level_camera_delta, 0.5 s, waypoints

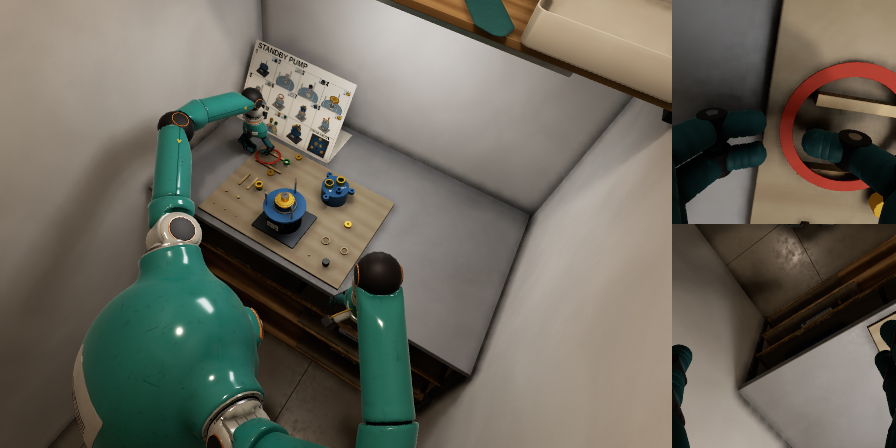R 123 786 296, 0 100 0, -49 0 87, 126, tips 0 -75 146, 12 74 147, -12 74 147. L -169 1124 1085, 4 100 -2, 92 -4 -40, 21, tips 0 20 129, 12 -19 131, -12 -19 131. Base. Camera 1145, 9 82 57, 99 -11 0

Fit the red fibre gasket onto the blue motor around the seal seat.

L500483500500500500501t500501500i500499500m500500500 B500500500
